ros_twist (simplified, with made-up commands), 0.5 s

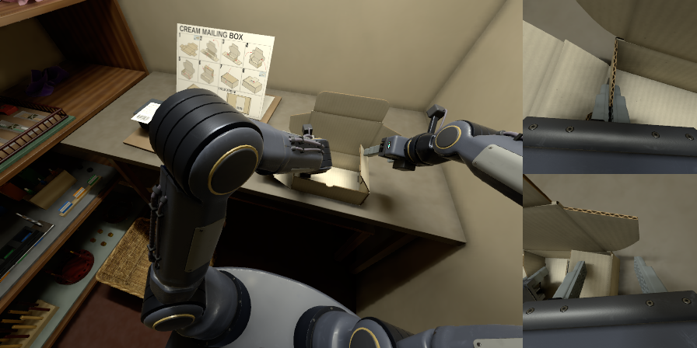R 521 -199 121, 56 26 -79, 14 -97 -22, 66. L 510 16 18, 56 13 -82, 21 -98 -1, 3. Base. Head 16 52. Camera 44 19 546, 59 17 -79, 28 -96 0

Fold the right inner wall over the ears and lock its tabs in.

right_twist: {linear: {x: -0.004, y: 0.038, z: -0.091}, angular: {x: -0.14, y: 0.00, z: -0.10}}
right_gripper: {position: 0.066}
left_twist: {linear: {x: 0.000, y: 0.000, z: 0.000}, angular: {x: 0.00, y: 0.00, z: 0.00}}
left_gripper: {position: 0.004}
cmd_vel: {linear: {x: 0.000, y: 0.000}, angular: {z: 0.000}}
head: {pan: 0.00, tilt: 0.00}
